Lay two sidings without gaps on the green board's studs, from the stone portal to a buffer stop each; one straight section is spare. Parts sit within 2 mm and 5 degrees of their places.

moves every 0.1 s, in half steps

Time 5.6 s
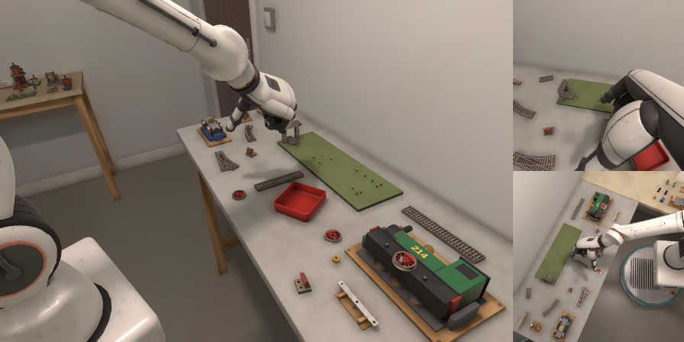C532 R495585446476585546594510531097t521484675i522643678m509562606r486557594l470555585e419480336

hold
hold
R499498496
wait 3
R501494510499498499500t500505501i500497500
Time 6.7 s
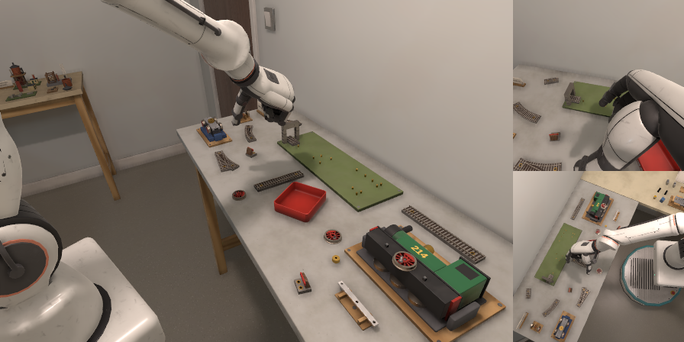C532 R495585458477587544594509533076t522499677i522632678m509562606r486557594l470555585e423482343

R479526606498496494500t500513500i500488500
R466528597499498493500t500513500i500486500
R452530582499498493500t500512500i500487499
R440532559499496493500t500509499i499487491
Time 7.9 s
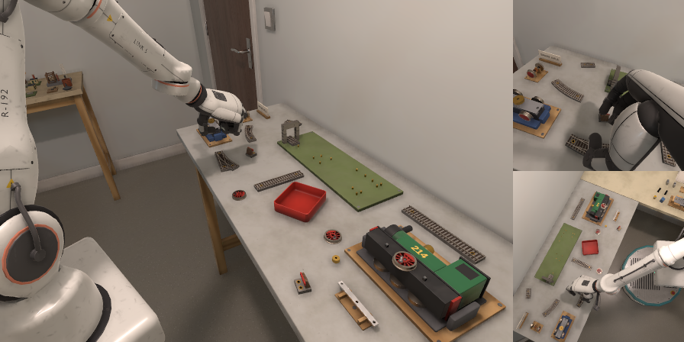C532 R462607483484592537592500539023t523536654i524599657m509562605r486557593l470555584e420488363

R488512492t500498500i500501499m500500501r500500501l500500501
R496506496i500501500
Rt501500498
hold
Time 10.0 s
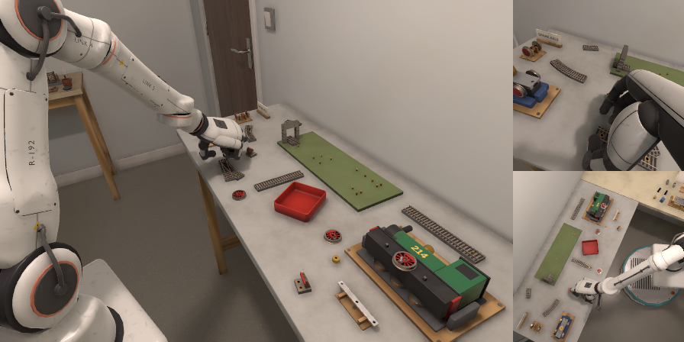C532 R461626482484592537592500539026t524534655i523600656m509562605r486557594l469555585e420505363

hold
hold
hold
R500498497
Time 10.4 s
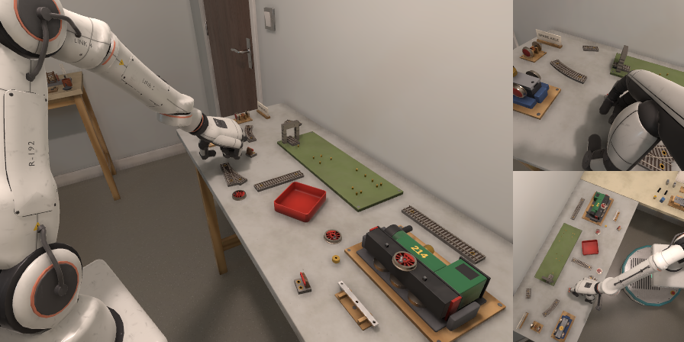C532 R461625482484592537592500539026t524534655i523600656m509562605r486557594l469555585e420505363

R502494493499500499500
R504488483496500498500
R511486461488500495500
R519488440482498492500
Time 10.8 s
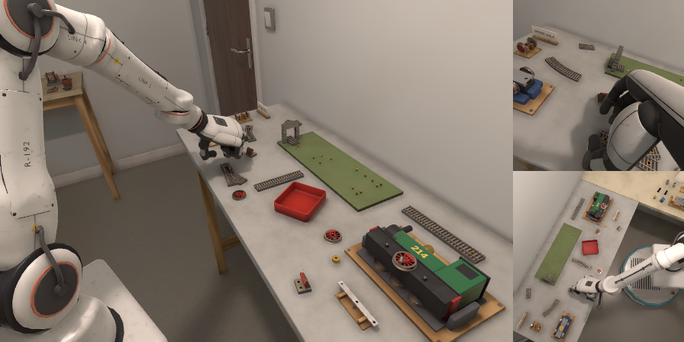C532 R463624476487594531592500539026t524534655i523600656m509562605r486557594l469555585e419504360

R520494435481498490500
R518504439482498492500
R511510458486500493500
R507512475492500497500
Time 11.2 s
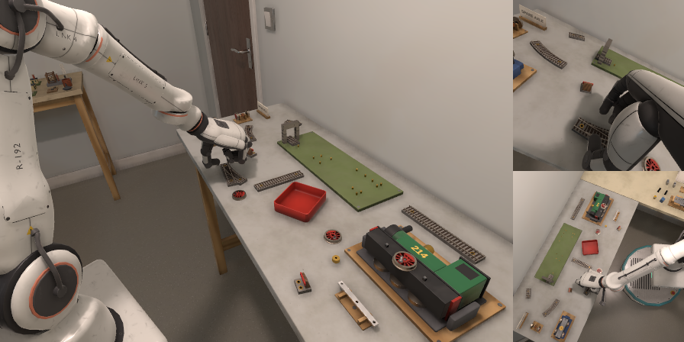C532 R466625465492597521592499540026t524534655i523600656m509562605r486557594l469555585e419502355

R504506489496500498500
R502502496497500500500
hold
hold
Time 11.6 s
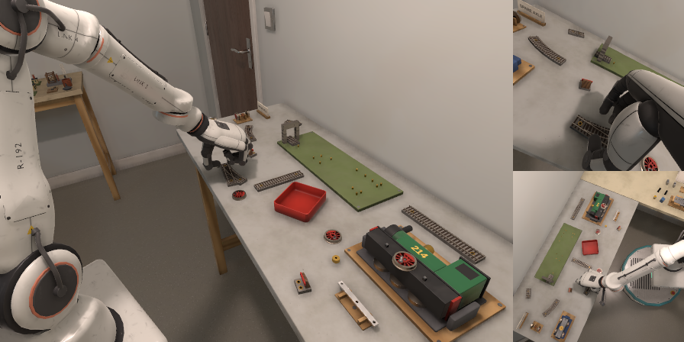C532 R466626464492598519592500540026t524534655i523600656m509562605r486557594l469555585e419502356

R502506487
R504516478
R504520480
R502520490t500504500i500497500
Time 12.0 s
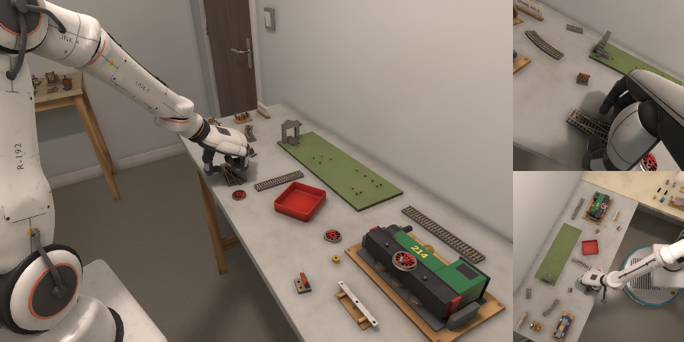C532 R467629462492598519592500540026t524534655i523600656m509562605r486557594l469555585e419502356

R502516496t501506500i501495500
R500512497i501495500
Rt500503500i500495500
Rt500502500i500495500
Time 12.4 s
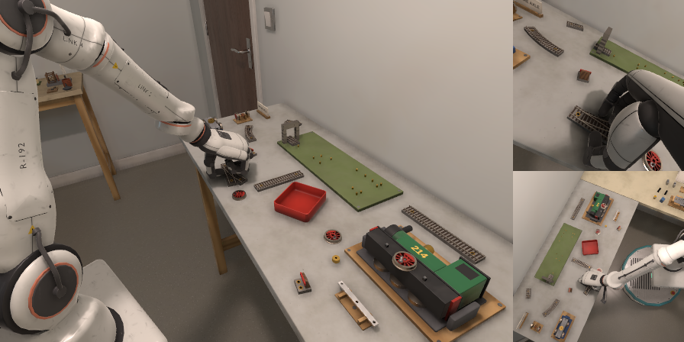C532 R467632461492598519592500540017t524540655i524594657m509562605r486557594l469555585e420503357

Ri500495500
Rt500499500i500498500
Rt500503498i501495498m500500498r500501498l501500498
Rt501509496i502490495m500499495r500500496l501501496
Rt501514494i502486493r500500496
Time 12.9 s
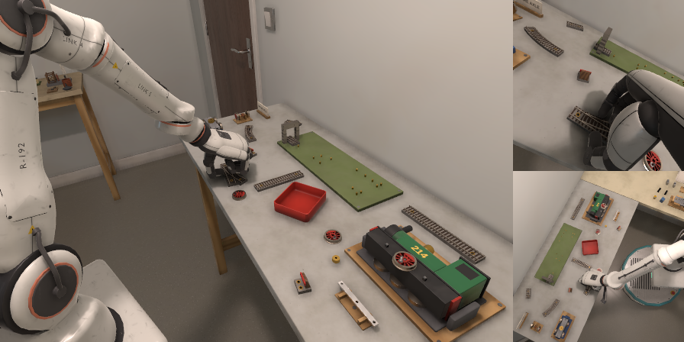C532 R467632461492598519592500540016t524539655i525592657m509562603r486557592l470556583e420503357

Rt501514495m500500495r500500496l501501496
Rt501516494i503484493m500500495r500500496l501501496
Rr500500496
R500496497m500500496r500501496l500501497
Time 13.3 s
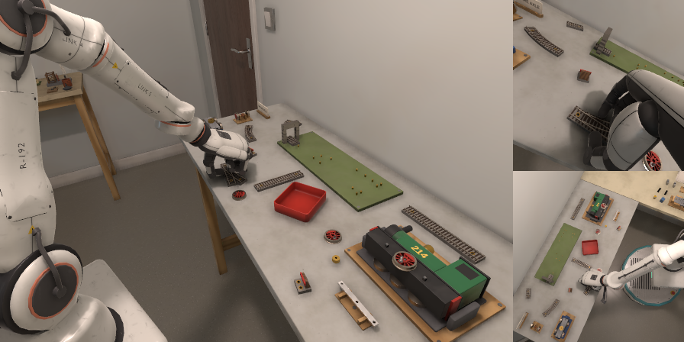C532 R467632461492598519592500540016t524539655i524592657m509561597r486557587l470557578e420503357

R501488499m500500496r500501496l500501497
R510476502500498500500
R538464512500496500500m500501496r499501496l500501497
R567458521501494501500
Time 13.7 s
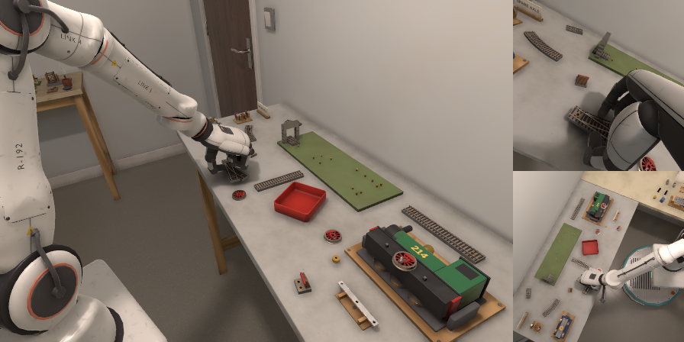C532 R470627463492598519591500541016t524539655i525592657m509562592r486558582l470558575e420502356

R589464528501494501500
R601470533500494500500m500502498r500502499l500501499
R604476536501492499500
R607482536501492499500
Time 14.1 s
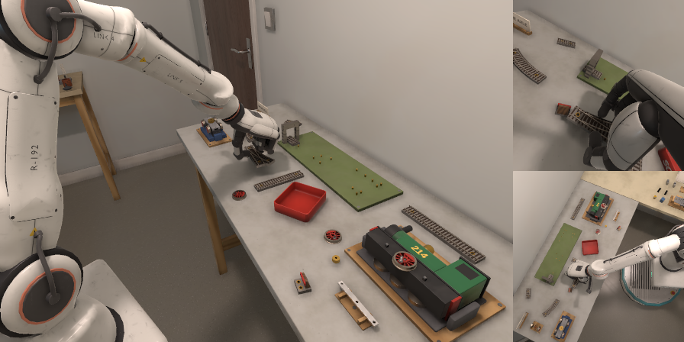C532 R491621470490598518589501546017t524539655i525592657m509564589r486560580l469560573e428506361

R608488535501492499500r499502499
R610492537501492499500
R607498534503494497500
R603504532503494497500
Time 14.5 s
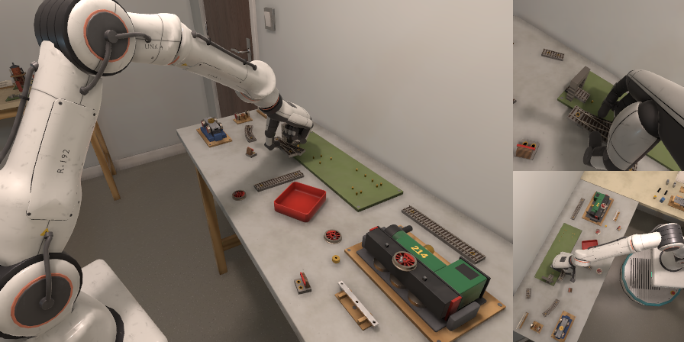C532 R514620478488598517586501552017t524539655i525592657m509564589r485561579l469560573e441515370

R583514528503494497500
R560520519503496497500
R535520509
R517516504
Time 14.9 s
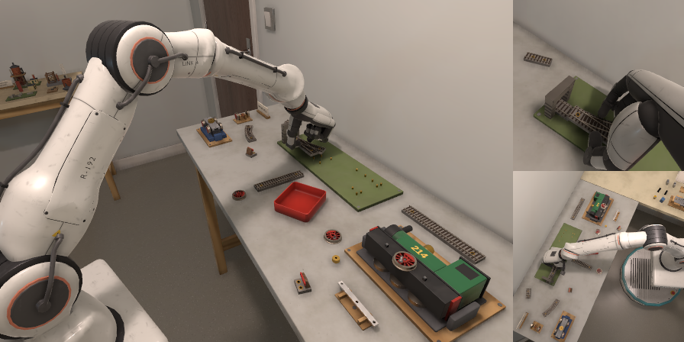C532 R528624483488598517584501555017t524539655i525592657m509564589r485561579l469560573e450524375

R504510499
hold
hold
hold
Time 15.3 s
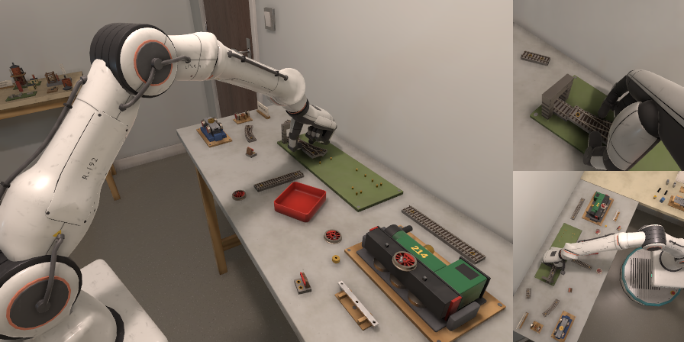C532 R529625483489598518584500554017t524539655i525592657m509564589r485561579l469560573e451525376

hold
hold
R497498500
hold
hold
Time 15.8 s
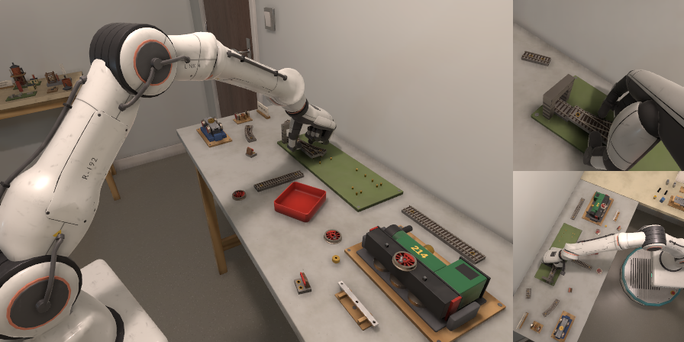C532 R529625484489598518584500554017t524539655i525592657m509564589r485561579l469560573e450525376

hold
R499498496
R500498494497500500500
R503498495
R503500495497502500500
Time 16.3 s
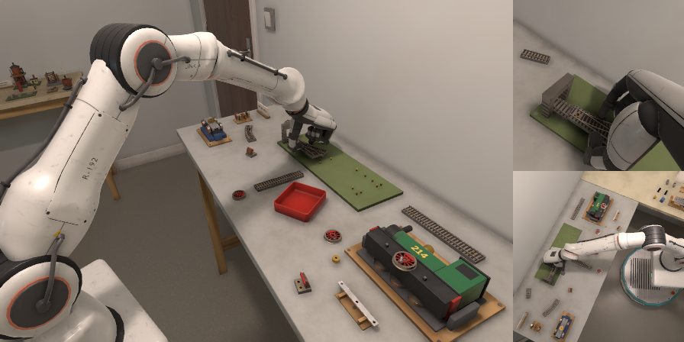C532 R529625483489598516584500554017t524539655i525592657m509564589r485561579l469560573e451525376

R503502495
R500504497
R500506497
R499508499
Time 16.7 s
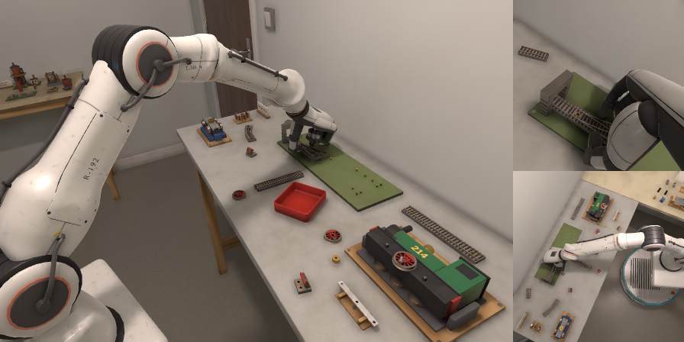C532 R529627483489598516584501554017t524539655i525592657m509564589r485561579l469560573e451525376

R499508499
R499508499
R500506497
hold
hold
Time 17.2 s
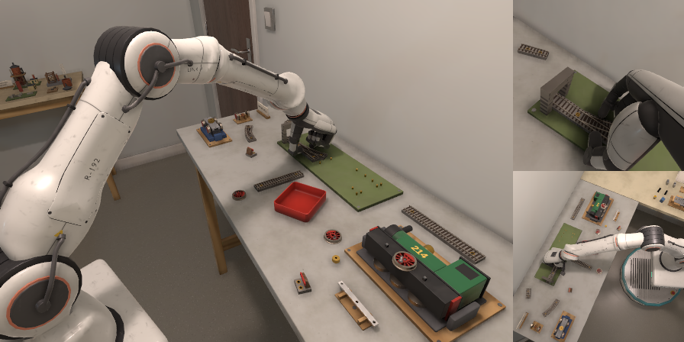C532 R529629483489598516584501554017t524539655i525592657m509564589r485561579l469560573e451526377

Rt501508497i501492497
R500498497t499500500i500499500
Rt500499500i500501500
Rt500498500i500502500
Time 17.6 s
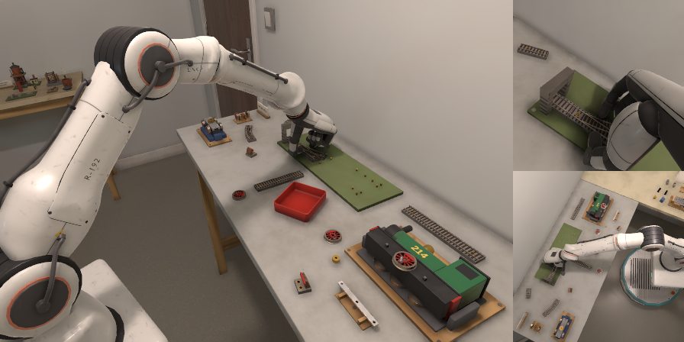C532 R529629483489598516584501554018t524538655i525592657m509564589r485561579l469560573e451526377

Rt500497500i500503500
Rt500498500i500504500m500498505r500499502l500499502
Rt499500500i499503500m500499508r500499505l501497507
Rm500499508r500498505l501498505
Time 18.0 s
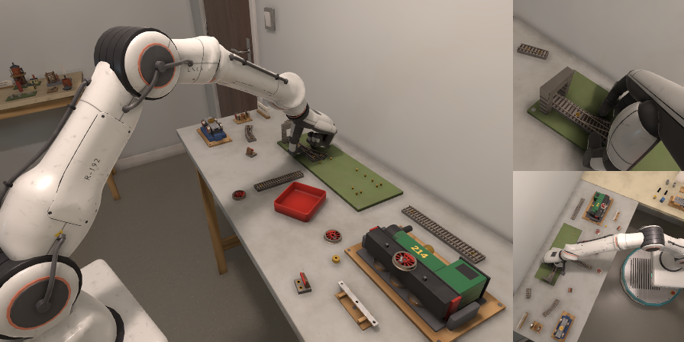C532 R529629483489598516584501554021t524537655i524596657m509563595r486560583l469558577e451526377

Rt500501500m500500509r500497509l501498507
R499496499m500499508r500498507l500500504
Rm500499506r500501505l500500502
Rr500500503l501500502
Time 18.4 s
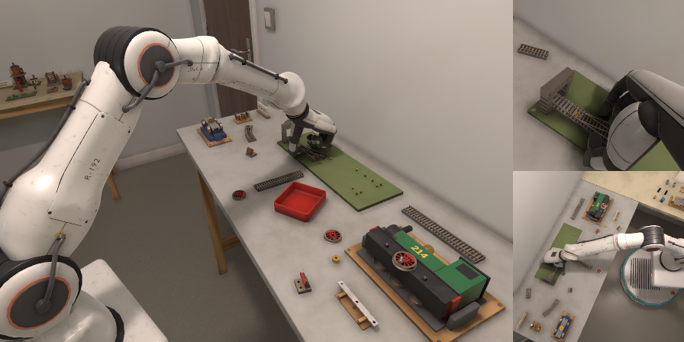C532 R529629483489598516584501554020t524537655i524596657m509562604r486558591l469557582e451526377

Rm500500502
Rr500499502
R502490496l500499501
R503478492
R516466473503502500500l501499501
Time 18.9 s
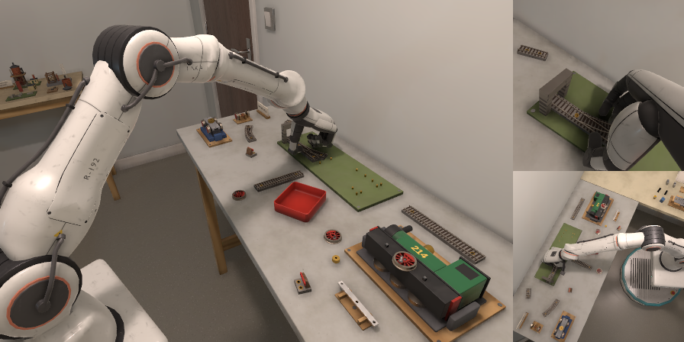C532 R530627482489598516584501554020t524537655i524597657m509562605r486557593l469556584e451525376

R536464441504502502500
R554470413506502500500
R562476398506504498500
R565480392507504496500
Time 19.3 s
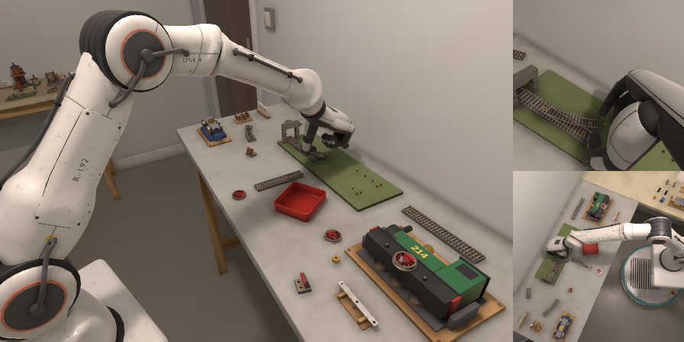C532 R540620466491598520586498552020t524537655i524597657m509562605r486557594l470556584e452519366

R565486392507504496500
R566490391504504496500
R566492391503504497500
R568492389
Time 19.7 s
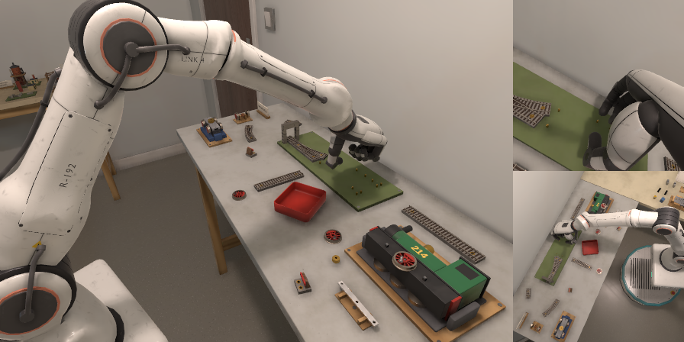C532 R555618443494597524587493549020t524537655i524597657m509562605r486557594l470556584e455515355

R566496391501504504500
R568500392501504507500
R568502392502504509500
R568502392503504513500
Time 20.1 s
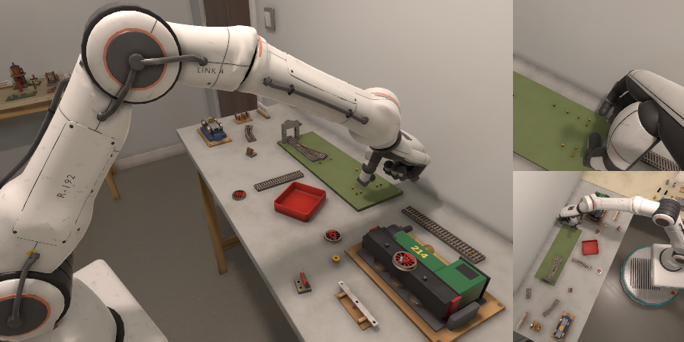C532 R569618419490596526589496546020t524537655i524597657m509562605r486557594l470556584e462517347

R569504391505504517500
R570508392506504519500
R566514396507504517500
R555516411506504513500
